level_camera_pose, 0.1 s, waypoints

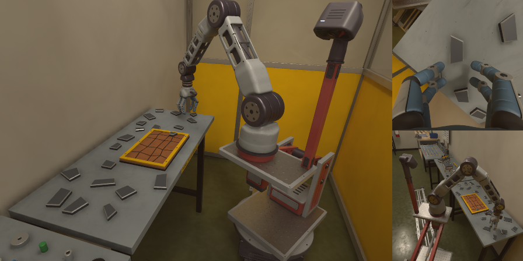R -40 484 1297, 2 100 4, -81 4 -58, 50, tips 18 -32 147, 18 33 147, -18 32 147, -18 -32 147. Base. Camera 546, 1 43 90, 100 -2 0
R490621574502600504419504442050t500500500i500500500m500500500r500500500 B500500500

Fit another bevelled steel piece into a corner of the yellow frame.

R493622583501600503414502449050
